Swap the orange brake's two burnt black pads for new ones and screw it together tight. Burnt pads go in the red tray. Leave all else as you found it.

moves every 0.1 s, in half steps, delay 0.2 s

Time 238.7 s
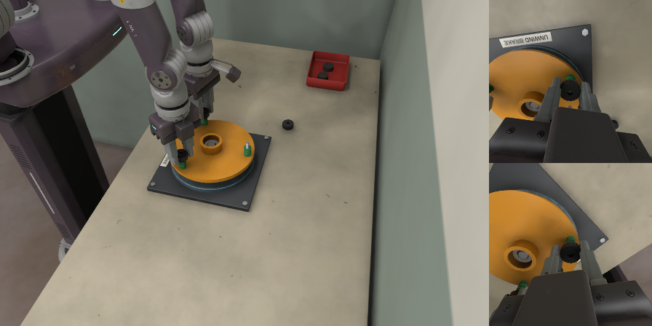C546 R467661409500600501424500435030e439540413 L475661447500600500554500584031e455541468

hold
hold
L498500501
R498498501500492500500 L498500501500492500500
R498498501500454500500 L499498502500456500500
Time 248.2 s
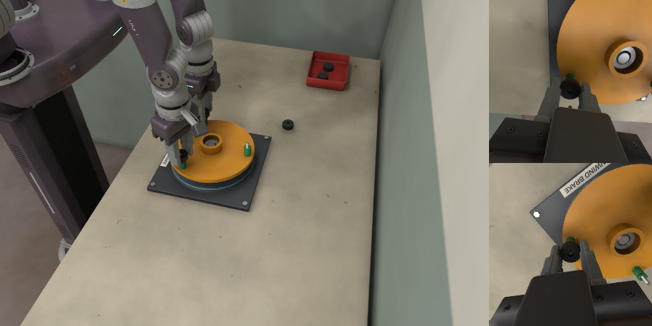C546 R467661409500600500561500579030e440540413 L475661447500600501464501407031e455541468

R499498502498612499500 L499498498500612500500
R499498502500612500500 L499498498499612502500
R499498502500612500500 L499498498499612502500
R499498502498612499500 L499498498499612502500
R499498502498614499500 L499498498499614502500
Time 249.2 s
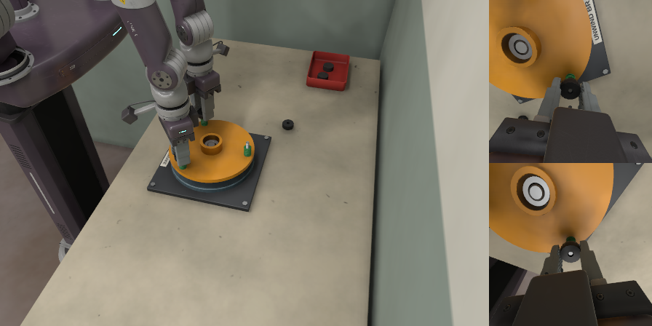C546 R467661409500600500544500410030e439540413 L475661447500600500433500574031e455541468

R502498501498612499500 L498498499500612500500
R501498498498612499500 L498498499500612500500
R501498498498588499500 L498498499500588500500
R501498498498544499500 L498496499500544500500
hold
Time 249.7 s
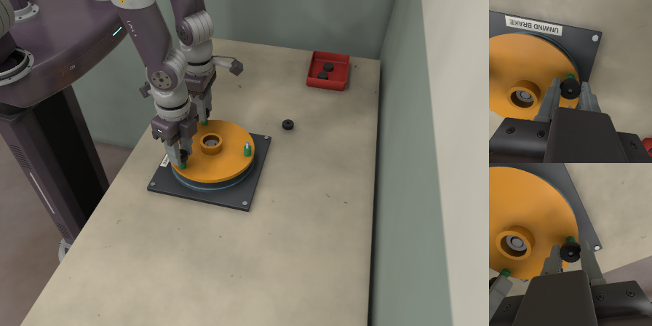C546 R467661409500600501446500416030e439540413 L475661447500600500527500596031e455541468

hold
R501496498498500499511 L498496499500500500510
hold
L498498499
hold
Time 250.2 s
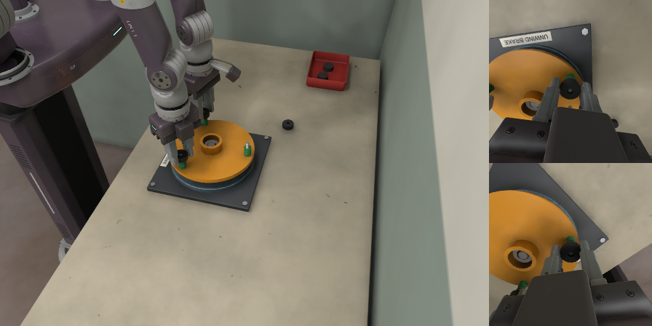C546 R467661409500600501424500435032e439540413 L475661447500600500554500584041e455541468

R498500501500492500500 L498500501500492500500
R498500501500454500500 L498498501500454500500
R498498501500414500500 L498498501500414500500
R499498502500392500500 L499498502500394500500
R499498502500388500500 L499500502500388500500
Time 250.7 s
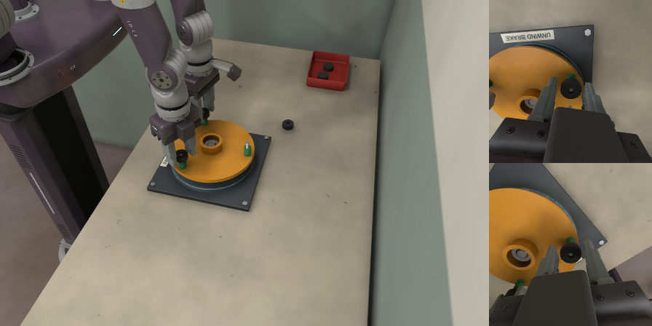C546 R467661409500600500433500426041e439540413 L475661447500600500543500590041e455541468

R498498501500388500500 L498498501500388500500
R498498501500388500500 L498498501500388500500
R498498499500388500500 L498498501500388500500
R500498500500388500500 L498500501500388500500
R499498502500388500500 L498498499500388500500
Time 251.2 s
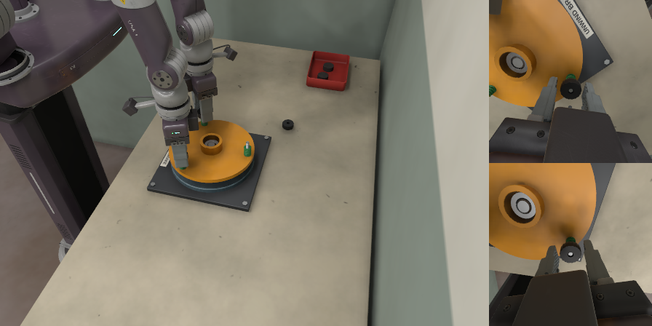C546 R467661409500600500526500403041e439540413 L475661447500600500448500585041e455540468

R498498501500388500500 L500498500500388500500
R498498501500388500500 L499498502500388500500
R498498499500388500500 L498500501500388500500
R498500501500388500500 L498498501500388500500
R498500501500388500500 L498498501500388500500
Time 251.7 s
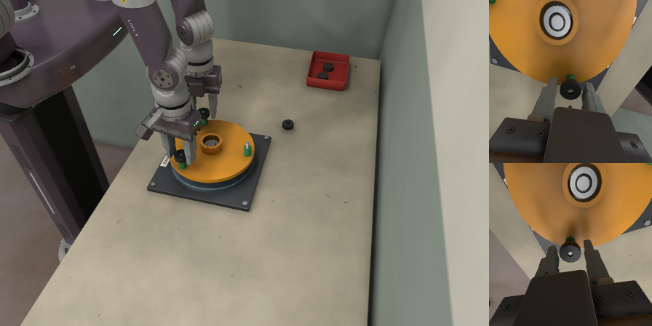C546 R467661409500600500596500471041e439540413 L475661447500600500400500501041e455541468

R498498501502388501500 L498498501500388500500
R498498499502388501500 L498498501500388500500
R500498500501388498500 L500498500500388500500
R499498502501396498500 L500498500500396500500
R498498501500432500500 L498500501500432500500
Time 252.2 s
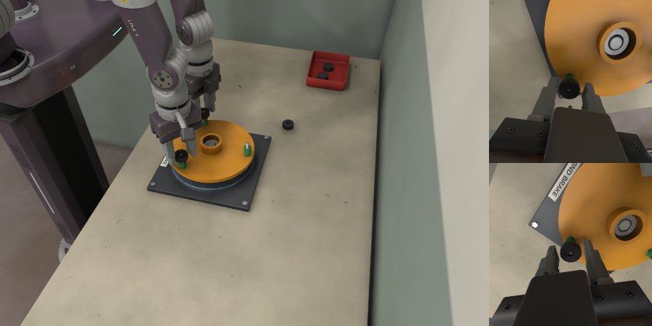C546 R467661409499600500575500566041e439540413 L475661447500600500446500416041e455541468

hold
hold
R499498502500500500460 L499498502498500499460
hold
hold
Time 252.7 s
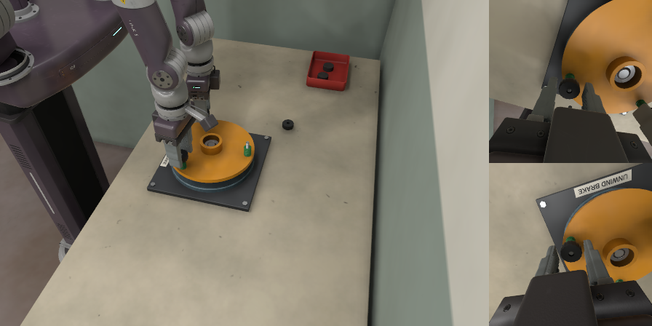C546 R467661409500600500534500594041e439540413 L475661447500600501494500400041e455541468

hold
R498498499500508500500 L498498499500508500500
R498498499500546500500 L499498498500546500500
R498498501500586500500 L498498499500586500500
R498498501498608499500 L498498499500608500500
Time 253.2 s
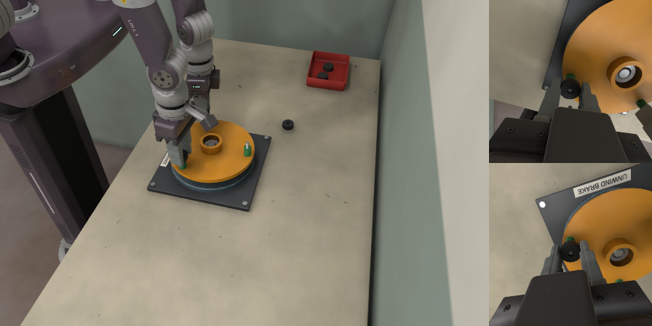C546 R467661409500600500536500593030e439540413 L475661447500600500492500400031e455541468

R498498501498612499500 L499498498500614500500
R498498501498612499500 L499498498500614500500
R499498502498614499500 L499498498500614500500
R499498502500614500500 L499498498498612499500
R499498502500612500500 L499498498498612499500
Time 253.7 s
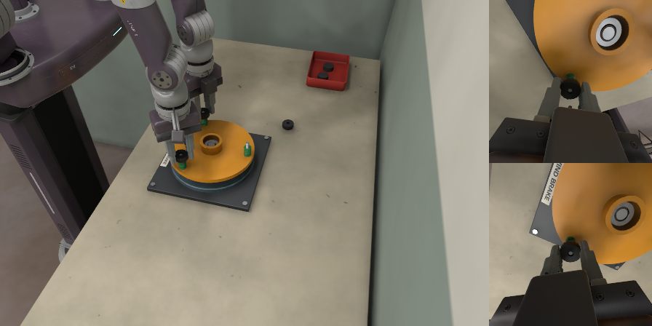C546 R467661409500600500595500530030e439540413 L475661447499600500417500444031e455541468

R499498502500610500500 L499498498498614499500
R499498502500612500500 L499498498498614499500
R499498502500612500500 L499498498500612500500
R502498501498612499500 L499496498500612500500
R502498501498612499500 L499496498500614500500
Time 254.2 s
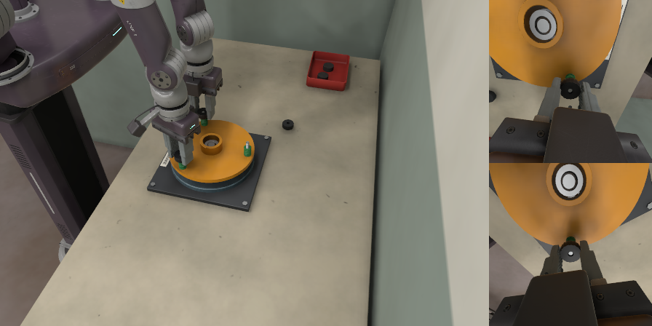C546 R467661409500600500575500434030e439540413 L475661447500600500409500541031e455541468

R502498501500612500500 L499496498500614500500
R502498501500612500500 L498496499500614500500
R502498501498612499500 L498496499500614500500
R502498501498612499500 L498496499500612500500
R502498499498604499500 L498496499500604500500
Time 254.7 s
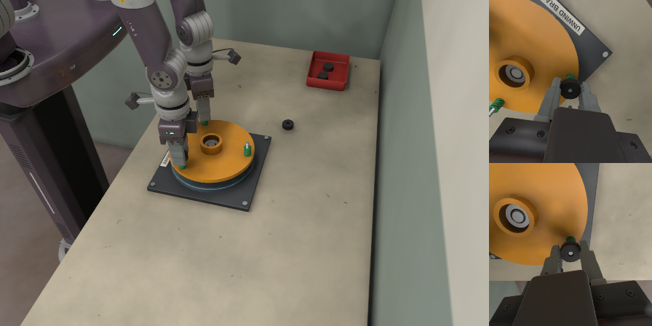C546 R467661409500600500494500400030e439540413 L475661447500600500477500597031e455541468

R501498498498566499500 L498496499500566500500
R501498498498526499500 L498496499500526500500
hold
hold
R501498498498500499511 L498496499500500500510
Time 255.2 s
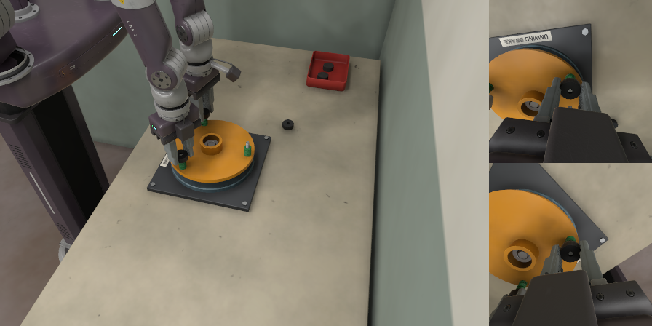C546 R467661409500600501424500435030e439540413 L475661447500600500554500584031e455541468

hold
hold
hold
R498498501500492500500 L498500501500492500500
R498498501500454500500 L498498501500456500500
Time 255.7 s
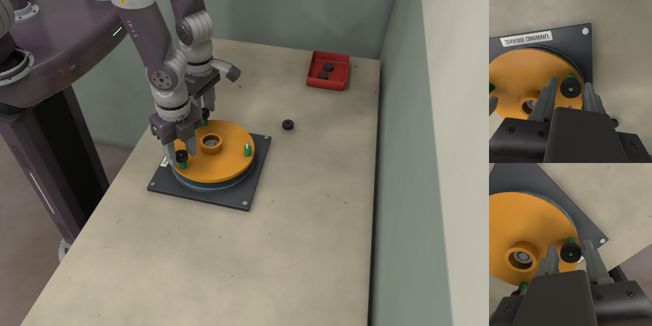C546 R467661409500600500424500435041e439540413 L475661447500600500554500584041e455540468

R499498502500414500500 L498498501500416500500
R499498502500394500500 L499498502500394500500
R498498501500390500500 L499500502500390500500
R498498499500390500500 L498498501500390500500
R498498499500390500500 L498498501500390500500
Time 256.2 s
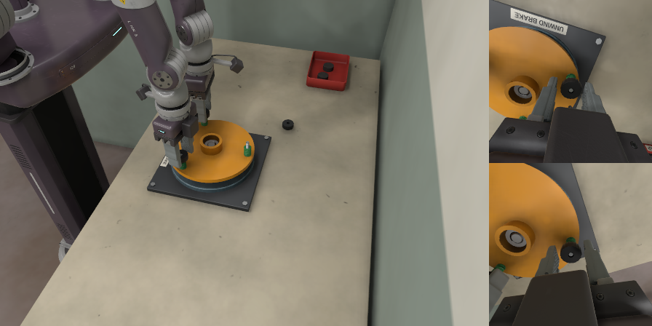C546 R467661409500600500465500406041e439540413 L475661447500600500507500600041e455540468

R498498501500388500500 L498498501500388500500
R498498501500390500500 L498500499500390500500
R499498502500390500500 L498498499500390500500
R499498502500390500500 L499498502500390500500
R498498501500388500500 L499498502500388500500
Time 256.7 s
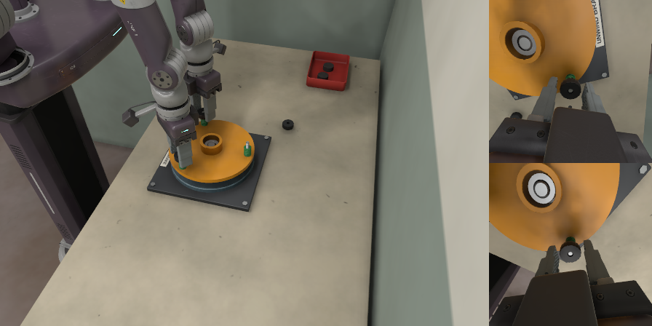C546 R467661409500600500560500420041e439540413 L475661447500600500420500559041e455541468

R498498501500390500500 L498498501500390500500
R498498499500390500500 L498498501500388500500
R498498499500390500500 L498498501500390500500
R498498501500390500500 L498500501500390500500
R499500502500388500500 L498500499500390500500
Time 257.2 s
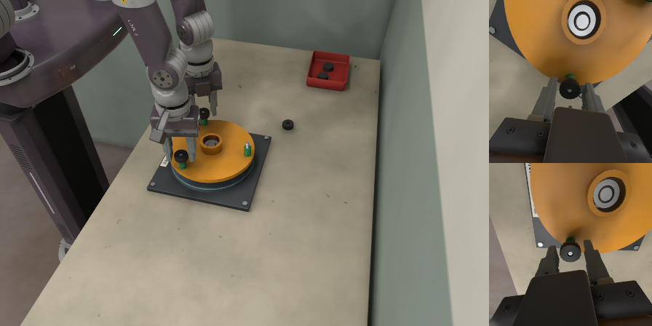C546 R467661409500600500600500507041e439540413 L475660447500600500407500464041e455540468

R499500502502388501500 L500498500500388500500
R498498499502398501500 L499498502500398500500
R498498499500436500500 L498498501500434500500
R498498501500476500500
hold
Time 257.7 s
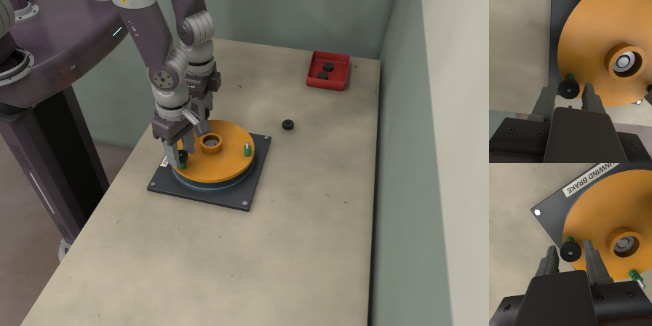C546 R467661409499600500549500587041e439540413 L475661447500600500478500402041e455541468

R499498502501500498460 L499498502498500499460
hold
hold
hold
R498498501500508500500 L499498498501508498500
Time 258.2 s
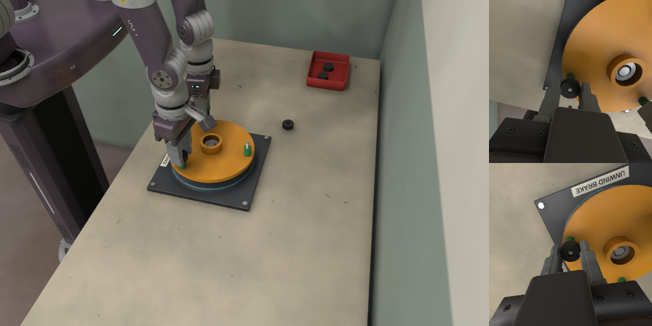C546 R467661409500600500539500592030e439540413 L475661447500600500489500401031e455540468

R498498501500544500500 L499498498501546498500
R498498501500586500500 L499498498500586500500
R498498501500608500500 L499498498500608500500
R498498501500612500500 L499498498500612500500
R498498501500610500500 L499498498500612500500
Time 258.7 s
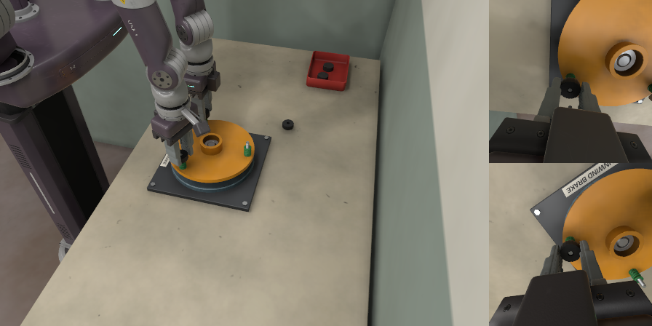C546 R467661409500600500564500576030e439540413 L475661447500600500460500408031e455540468

R499498502500610500500 L499498498500612500500
R499498502500612500500 L499498498500612500500
R499498502500612500500 L499498498498612499500
R499498502500612500500 L499498498498612499500
R499498502500612500500 L499498498500612500500
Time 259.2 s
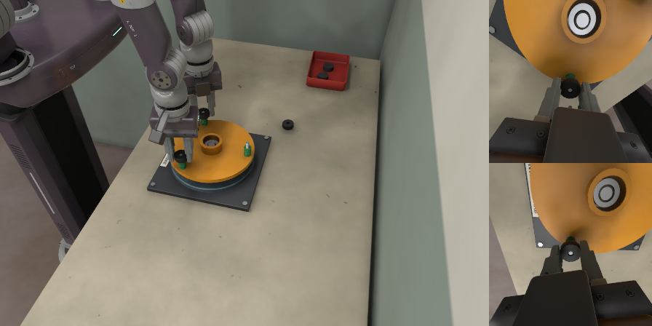C546 R467661409500600500599500487030e439540413 L475661447500600501401500484031e455541468

R501498502499612502500 L499498498500612500500
R501498502499612502500 L499498498500612500500
R502498501500612500500 L499498498500612500500
R502498501499614498500 L499498498499614502500
R502498501498612499500 L499498498499612502500
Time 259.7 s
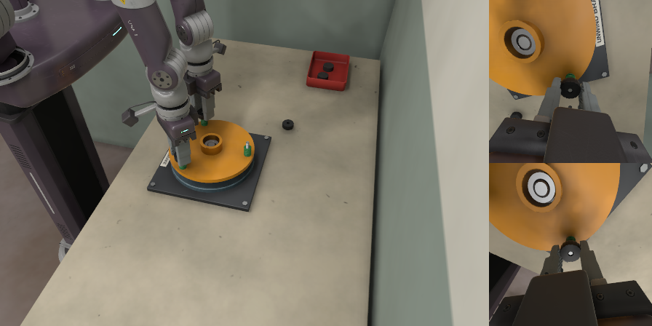C546 R467661409499600500552500414030e439540413 L475661447500600501426500567031e455541468

R502498501498612499500 L498498499500614500500
R502498499498612499500 L498498499500612500500
R502498499498606499500 L498498499500606500500
R502498499498568499500 L498498499500570500500
R501498498498526499500
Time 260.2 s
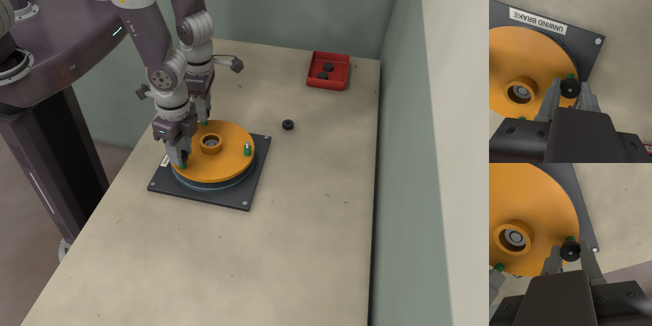C546 R467661409499600500456500410030e439540413 L475661447500600500517500599031e455541468

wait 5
L498500499
hold
hold
R501498498498500499516 L498500499500500500516
hold
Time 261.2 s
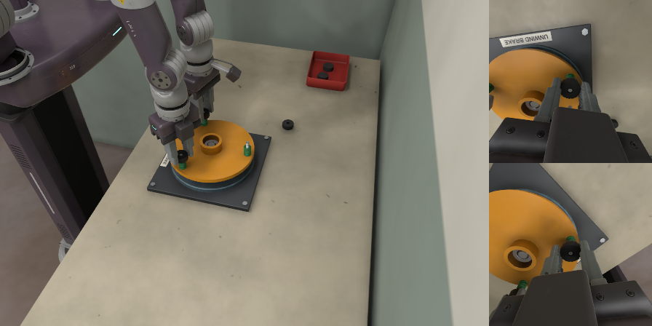C546 R467661409500600501424500435030e439540413 L475661447500600500554500584031e455541468

hold
hold
R498480501 L498480501
R498448501 L498448501
R497434482500496500500 L519438505500492500500
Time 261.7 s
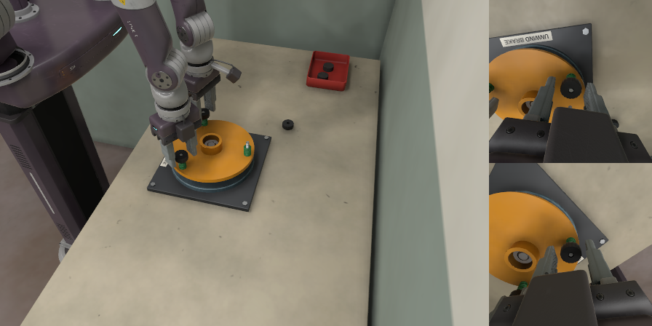C546 R467661409500600500424500435046e439540413 L475661447500600500554500584047e455541467

R492446446500484500500 L558456516500478500500
R493468415499476502500 L591484524500466500500
R493488400499472502500 L607510526500462500500
R492500396499472502500 L609526527500460500500
R490504395498472499500 L606534528501460498500
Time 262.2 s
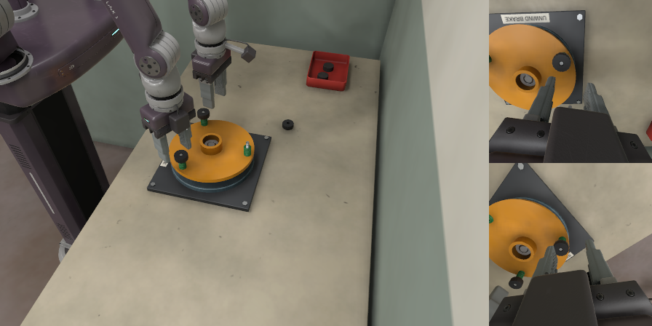C546 R466649399500600500431500428046e432532408 L486651449500600500542500591047e458536473

R487508399498472499500 L602538529501460498500
R485510404498472499500 L600542528501462498500
R488512418498472499500 L596550527501462498500
R493512438498472499500 L591554524501462498500
R496508462498478501500 L575552521501460498500
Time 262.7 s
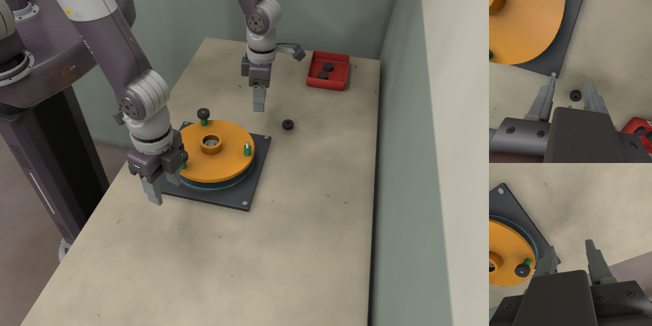C546 R463651373500600501451501413046e430535392 L513660455499600500508500600047e474550478

L553544517501460496500
L530528511501448496500
L511512505499426498500
L501502502499410498500
R498500499 L500498500501404498500
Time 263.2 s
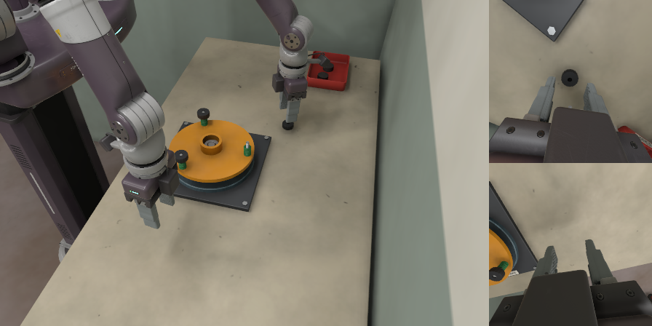C546 R463653364500600500465500406046e430538387 L530671459499600501476499597047e484568480

L500498500500404500500
L498500501500402500500
L498500501500402500500
L498498501500402500500
L498498501500404500500
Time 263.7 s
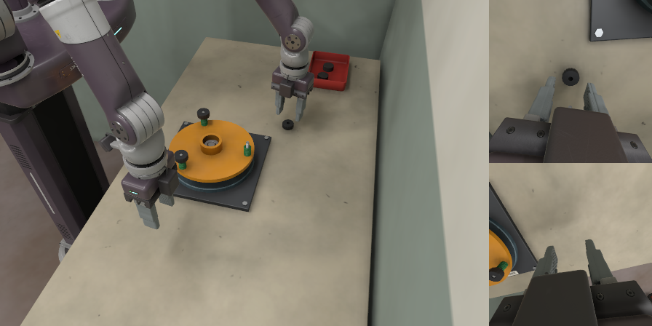C546 R463653363500600500464499407046e430538387 L531672460500600500409500541047e484568480

L498498501500402500500
L498498501500402500500
L499498502500402500500
L499498502500424500500
L498498501500462500500
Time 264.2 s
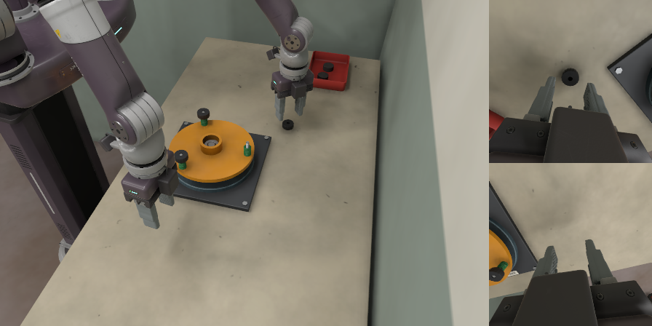C546 R463653364500600500464499407046e430538387 L531672459500600500407500463047e484568480

hold
hold
hold
hold
L499498502
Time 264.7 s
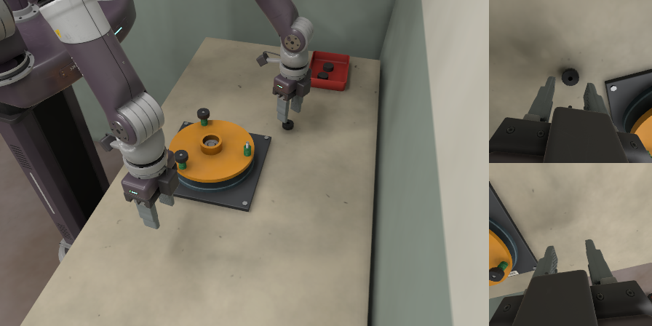C546 R463653363500600500464499407046e430538387 L531672459500600500431500427047e484568480

L499498504
hold
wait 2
L498516499
L498534499
L498540501
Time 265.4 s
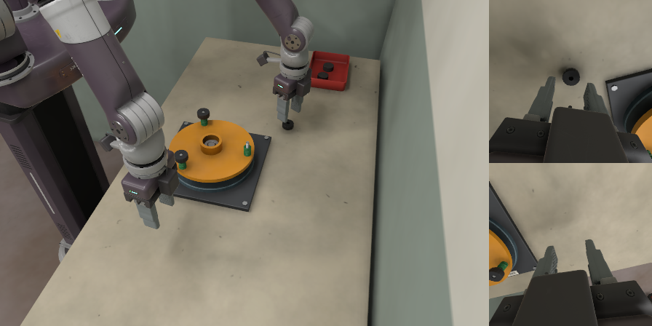C546 R463653364500600500464499407046e430538387 L531672460500600500431500427047e484568480

L498538501
L498526501
L498514501
L498504501
hold
